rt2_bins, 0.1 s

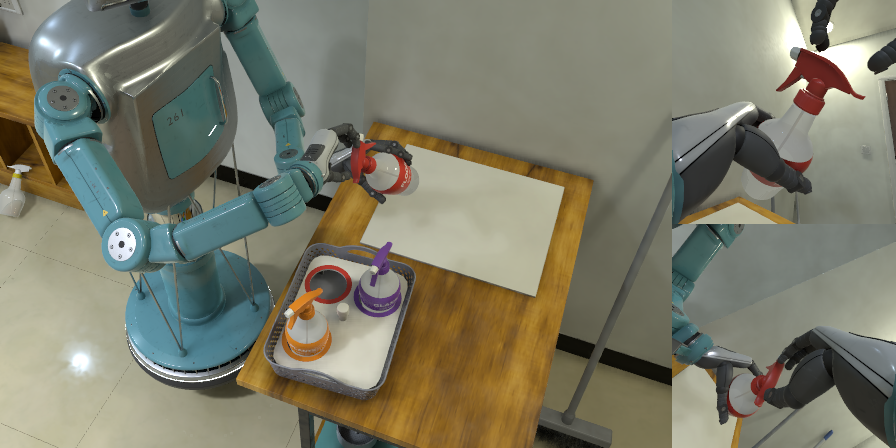R 536 -20 1198, 25 66 -71, -28 75 60, 44, tips 15 17 125, 22 76 126, 4 76 125. L 589 71 1095, 98 -7 -20, -19 -69 -70, 80, tips 15 1 126, 21 -100 126, 4 -89 127. Base. Camera 1012 -842 2151, -33 55 -77, 85 52 0

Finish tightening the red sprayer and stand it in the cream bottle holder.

0 128 128 128 116 105 154 138 128 128 128 128 128 128 128 128 128 128 128 128 128 128 128 83 128 128 128 128 128 128 128 128 128 128 128 128
